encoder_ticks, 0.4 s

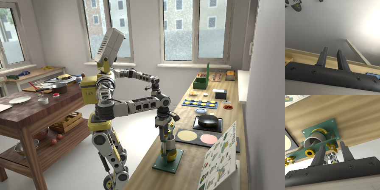R joints 57 90 -58 103 -90 89 52, 357 -473 220, 0 0 -100, -62 -78 0, 44. L joints 72 48 -83 99 77 -84 20, 450 220 127, 0 0 -100, 52 86 0, 28. Torso joints 459. Base. Camera 149 -1381 807, 11 93 -35, 99 -14 -6
2697,3069,1392,3221,1021,3064,2637,44,2862,2595,1099,3174,2920,1087,2270,28,459,0,0,2048

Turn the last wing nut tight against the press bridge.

2703,3057,1406,3290,1022,3085,2602,44,2862,2595,1098,3172,2920,1087,2270,28,459,0,0,2048
